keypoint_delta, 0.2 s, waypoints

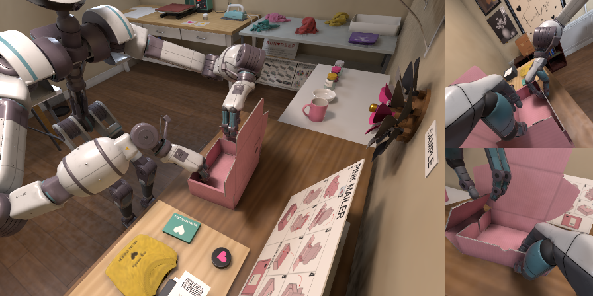R -119 658 604, 19 94 29, 85 -1 -52, 0, tips 21 50 152, 29 66 154, 6 69 153. L 9 528 687, -4 99 -15, 35 15 92, 35, tips 21 -30 153, 29 -85 154, 6 -84 154. Base. Camera 698, -4 67 74, 100 6 0

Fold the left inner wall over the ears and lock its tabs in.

R501503501498500500498501500t504522491i500484493m501493497 L532496577488501472491488474t500498499i500502500m500500500 B500500500
